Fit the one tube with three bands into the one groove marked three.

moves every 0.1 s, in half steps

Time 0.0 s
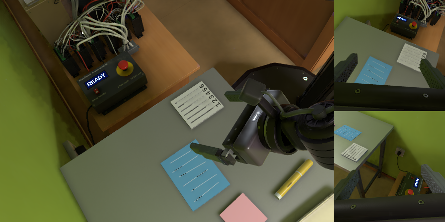C567 R503621410450549429414478545110e592607507 L507628298440570538556504582110e523523308

R503498501 L503498501
R503496501 L503496501
R502486499e497490499 L502486499e498488501
R502474499e499476498 L502474499e499474498
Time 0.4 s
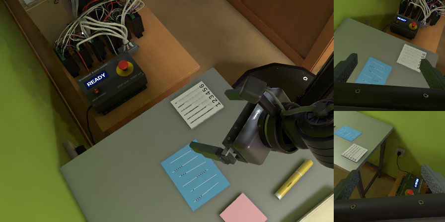C567 R503619410450549428414478545110e592606507 L507626298440570538556504582110e523521308

R503464501e500464500 L504464498e499464498
R504456500e498460501 L504456500e500458504
R504446498e494458501 L503446501e501452513
R503446501e494458501 L503446501e502452510
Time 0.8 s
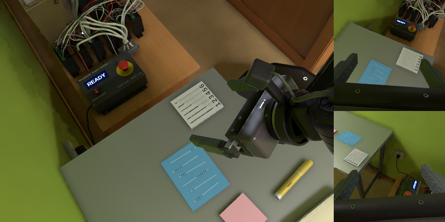C567 R503608410450549429414478545110e591597507 L507615298440570538556504582110e523512309

R501454502e497458499 L501454502e500456504
R502460499e500460500 L500460500e498460501
R502458499e497460499 L502460499e498460501
R502458499e497460499 L504458498e500460500
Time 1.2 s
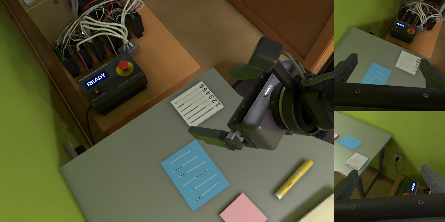C567 R503599410450549429414478545110e591587507 L507606298440570538556504582110e523503309

R503458501e499460498 L504456500e501458502
R503458501e500460500 L503458501e498460501
R504456500e497460499 L503458501e499458503
R502460499e499460498 L502458499e500460500
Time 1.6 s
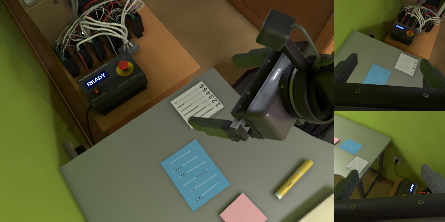C567 R503589410450549429414478545110e591578507 L507597298440570538556504582110e523493309

R502458499e499460498 L502458499e499458503
R503458501e500460500 L503458501e499460503
R504458500e500460500 L503458501e499460503
R503464501e500462500 L503464501e498462496
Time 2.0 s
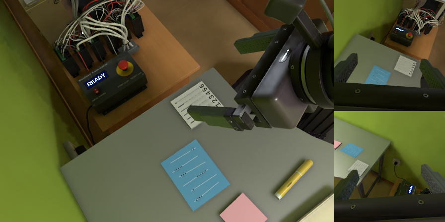C567 R503581410450549428414478545110e591569507 L507588298440570538556504582110e523484309

R503474501e504466498 L502474499e497468488
R502486499e502482499 L502486499
hold
hold
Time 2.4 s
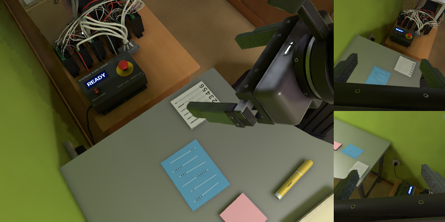C567 R503578410450549429414478545110e592564507 L507586298440570538556504582110e523480308

hold
hold
L504500500500500500494
L501510497e510496489
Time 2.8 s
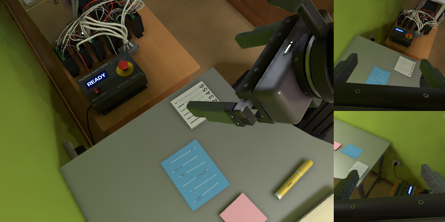C567 R503578410450549429414478545110e592564507 L507586298440571538556504582110e523480308

L495526493500498500478e525492472
L487552490501486497500e532498449
L483576486500472496468e518520436
L483586486500466496500e498540435
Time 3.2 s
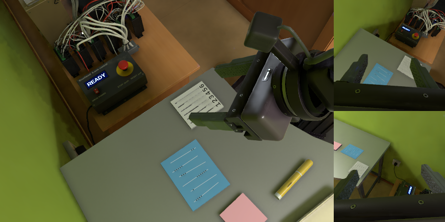C567 R503578410450549429414478545110e592564507 L504600296437571530545502589071e528481297

L485588487499464494480e491552439
L490588487499464494500e494558435
L495588489501464493480
L499588492501464493500
